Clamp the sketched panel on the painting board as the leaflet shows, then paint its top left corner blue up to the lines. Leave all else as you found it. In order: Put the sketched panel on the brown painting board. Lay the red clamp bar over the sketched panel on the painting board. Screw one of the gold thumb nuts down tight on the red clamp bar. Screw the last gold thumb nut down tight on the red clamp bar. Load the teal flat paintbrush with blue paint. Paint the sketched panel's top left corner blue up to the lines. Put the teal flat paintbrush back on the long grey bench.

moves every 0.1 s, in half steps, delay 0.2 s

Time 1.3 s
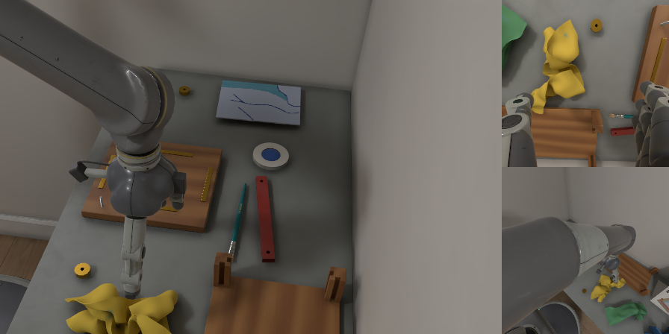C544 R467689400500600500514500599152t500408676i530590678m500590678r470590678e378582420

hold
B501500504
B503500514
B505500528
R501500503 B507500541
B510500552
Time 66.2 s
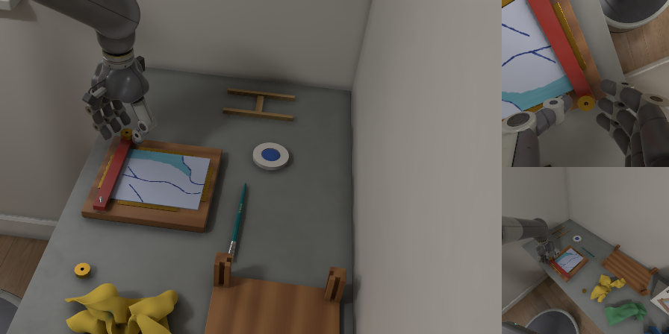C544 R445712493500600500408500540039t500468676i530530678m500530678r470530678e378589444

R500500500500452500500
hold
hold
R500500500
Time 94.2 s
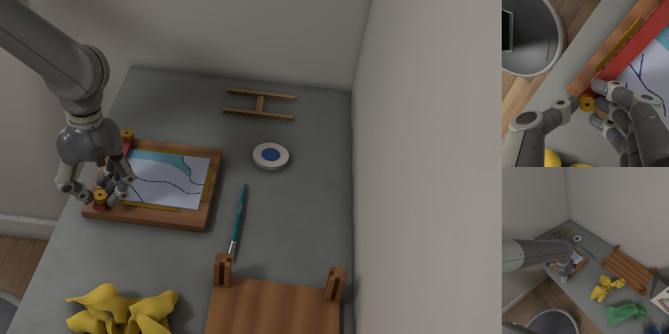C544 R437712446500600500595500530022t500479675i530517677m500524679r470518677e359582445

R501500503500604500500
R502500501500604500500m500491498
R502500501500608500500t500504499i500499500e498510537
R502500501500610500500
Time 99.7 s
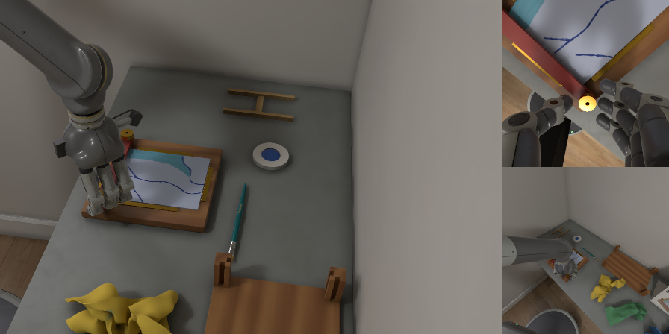C544 R438712447500600500566500424038t500468676i530529678m500530678r470530678e359584454

R498500499500398500500
R499498497502398501500
R499500497502398501500
R499500497500398500500
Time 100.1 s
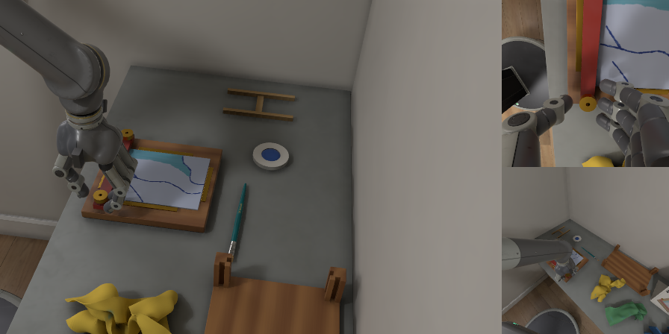C544 R437712447500600500600500496038t500468676i530529678m500530678r470530678e359582447

R499500497500396500500
R500500496500398500500
R502500497500402500500
R501500498500402500500e502500497
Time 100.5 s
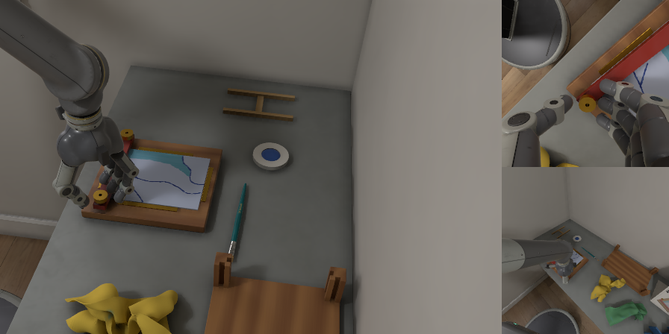C544 R437712446500600500566500575038t500468676i530529678m500530678r470530678e360582442

R503500499500402500500
R503500499500402500500
R504498497500402500500
R503498499500402500500
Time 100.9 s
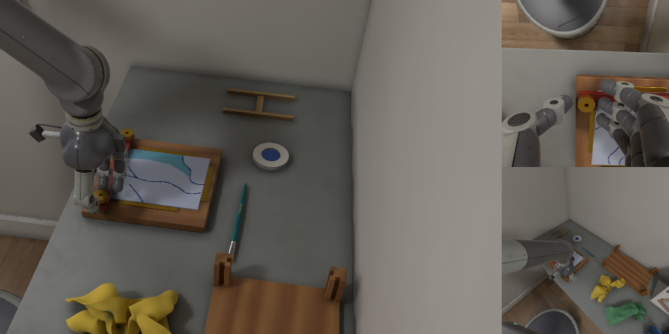C544 R437712446500600500496500600038t500468676i530529678m500530678r470530678e360582440

R502500501500402500500
R503500499500402500500
R503500499500424500500
R502500501500464500500
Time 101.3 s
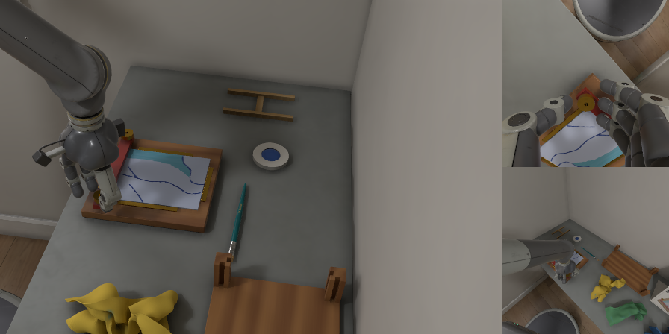C544 R438712446500600500429500570038t500468676i530529678m500530678r470530678e361582438

hold
hold
hold
Rt500506500i500492500m500492500r500492500
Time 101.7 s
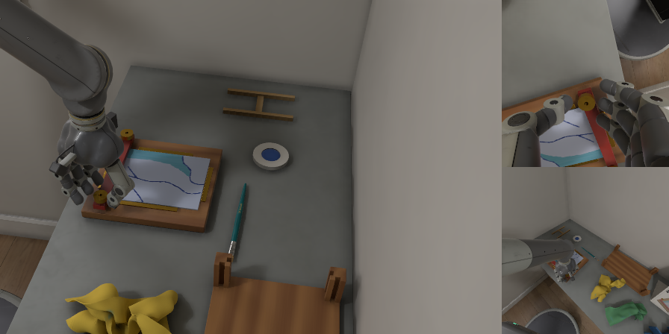C544 R438712446500600500413500550038t500468676i530529678m500530678r470530678e362582437

Ri500490500m500490500r500490500
Ri500495500m500495500r500495500
Rt500506500i500495500m500500499r500495500
Rt500501500i500499500m500499500r500501500
Rt500504498i500498499m500496499r500498499
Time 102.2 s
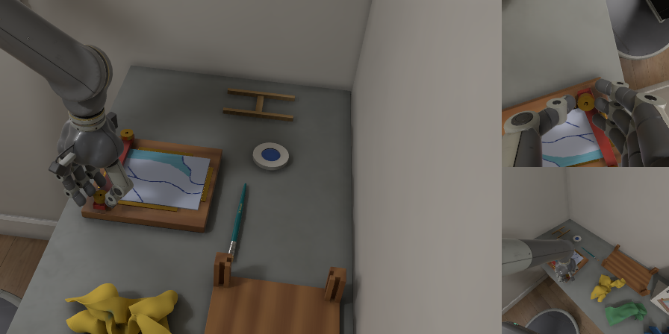C544 R438712446500600500413500550027t500474676i530522678m500524678r470522678e361582437

Rt500506497i500497499m500494499r500497499
Rt500504498i500498499m500496499r500498499
R498500499500522500500m500496499
R498500499500562500500t500502500m500495499
R498500499500590500500t500503499i500499500r500499500
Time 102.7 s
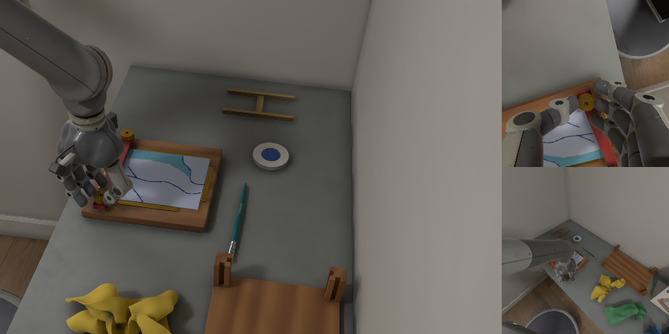C544 R438712446500600500417500556023t500477675i530519677m500524678r470519677e361582437

R498500499500598500500t500504499m500494499e497500514
R498500499500598500500t500505499i500498500r500498500
R497500501500598500500t500506499m500492498r500498500
R498500499500600500500t500507498i500498499
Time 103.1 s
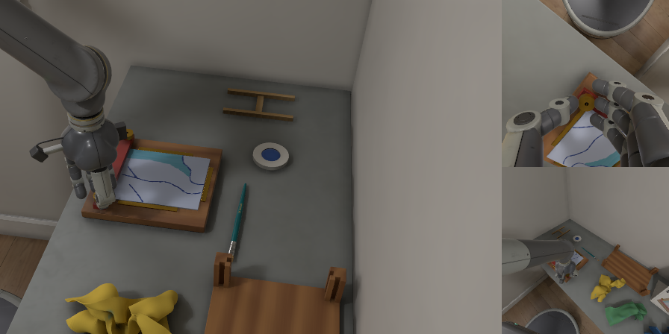C544 R438712445500600500474500597023t500478675i530518677m500524679r470519677e361581440

R497500501500600500500i500498499r500498499
R497500501500598500500t500507497i500497499m500489497r500497499
R499500502500598500500t500506498r500498500
R499502502500602500500m500489497e498504520
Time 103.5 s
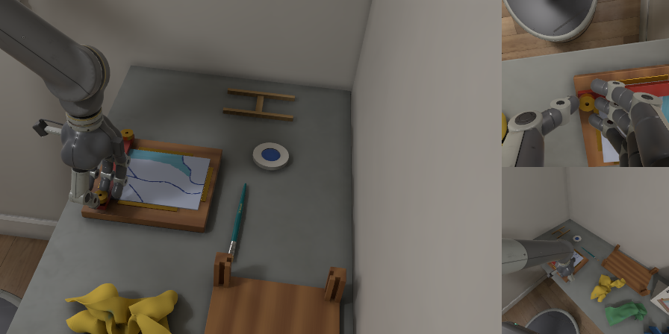C544 R437712446500600500539500592022t500479675i530516676m500524679r470517676e360581441

R499500502500604500500
R499500502500602500500
R500502500500602500500t500505499i500501501m500490497
R500500500500604500500t500504499m500491498
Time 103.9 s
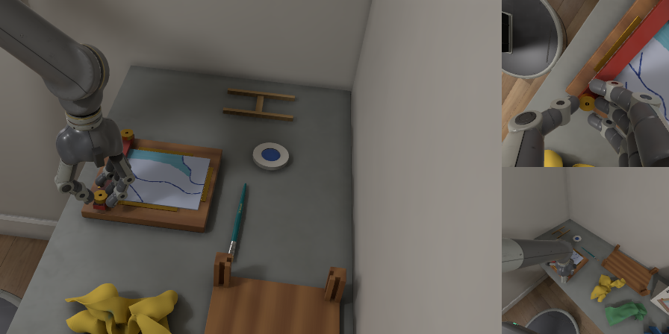C544 R437712446500600500596499528022t500479675i530514676m500524679r470515677e359582445

R500500500500604500500t500503499r500501500e498506529
R500502500500604500500t500503499
R500502500500606500500t500502499i500501500m500491497
R501500498500610500500r500501500
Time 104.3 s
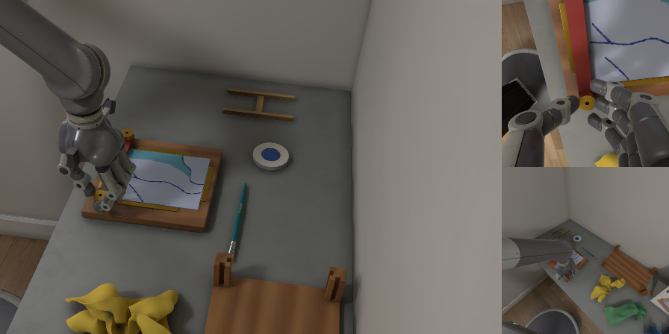C544 R438712447501600500592500460022t500479675i530515677m500525679r470516677e359583449

R501502498500612500500t500502500m500492498e498516549
R500502500500612500500m500491497
R498500499500614500500t500505499i500499500
R498502499500614500500r500499500
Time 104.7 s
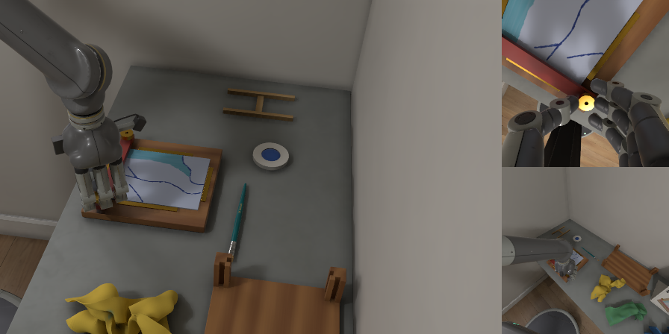C544 R438712447501600500531500405022t500478675i530516677m500524679r470517677e358585457

R498502499500614500500
R498502499499614502500e502548583
R499502497501614503500t500504499m500492498
R499502497500612500500i500501500r500501500
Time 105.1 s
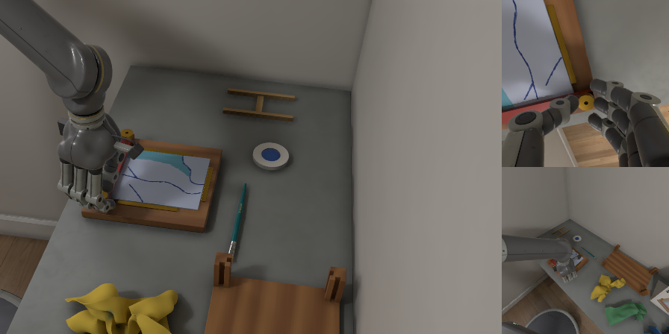C544 R438712446500600500438500421022t500478676i530515677m500523678r470516677e357594476

R498502499500612500500
R498502499500614500500t500503499m500493498
R499502497499614502500
R499502497499614502500
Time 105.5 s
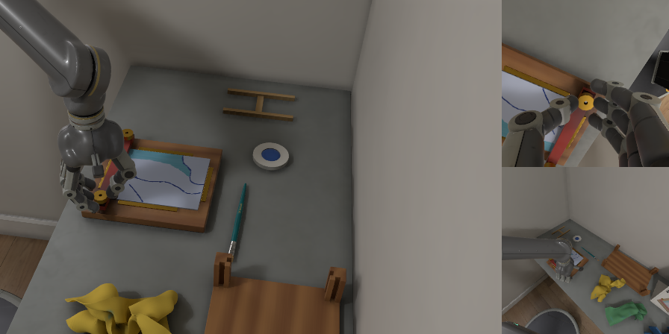C544 R438712446500600500401500486022t500477676i530516677m500523679r470517677e358604489

R499504497500614500500
R498502499500610500500e516574545
R498502499502602501500t500504499
R499502497502584501500
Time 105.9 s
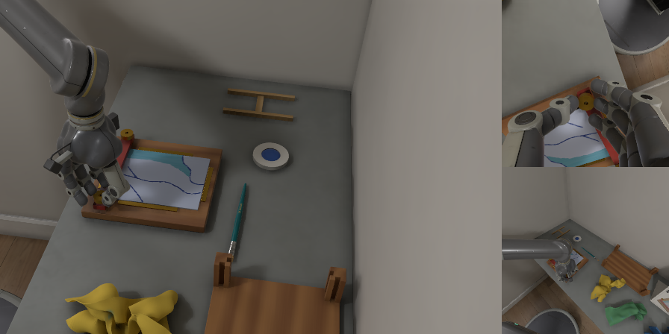C544 R438712446500600499432501574022t500477676i530516677m500523679r470517677e361626506

R499502497500544500500e512542516
hold
hold
hold
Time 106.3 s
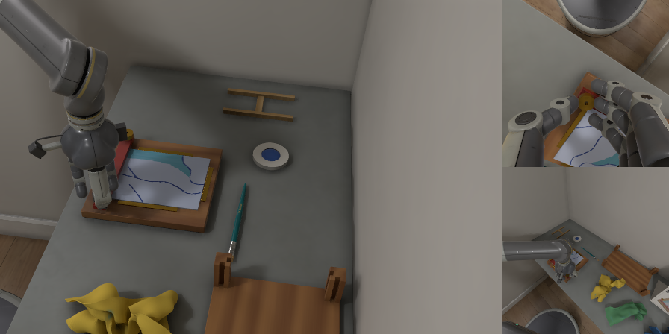C544 R438712446500600500466500594022t500478676i530516677m500523679r470517677e363635510

Rt500502499m500495499
Rt500501500m500499500
Rt500499500i500501500m500501500r500501500
Rt500497500i500503500m500502500r500503500
Rt500495500i500505500m500503500r500505500
Rt500492500i500509500m500506499r500508500
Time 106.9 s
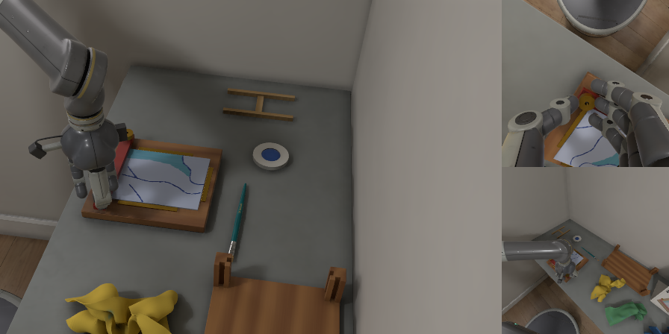C544 R438712445500600500465500594025t500477676i530517677m500525679r470518677e364635510

Rt500492500i500510501m500507499r500509501
Ri500509501m500503499r500508501
hold
hold
